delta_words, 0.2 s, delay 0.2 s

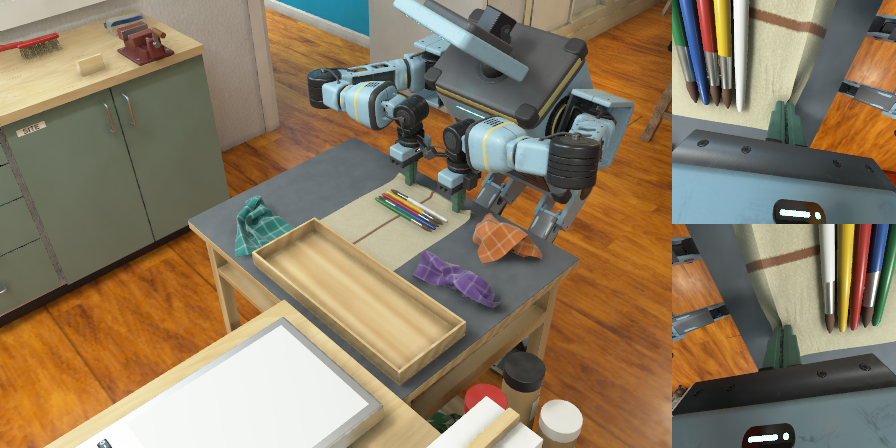R 144 1024 1485, 0 100 0, -76 0 -65, 2. L 253 1024 1355, 1 100 0, 77 0 64, 2. Base. Camera 1890, -4 62 79, 100 6 0

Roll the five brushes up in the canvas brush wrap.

R left 9 up 19 near 8 open 2 L left 7 up 19 near 6 open 2
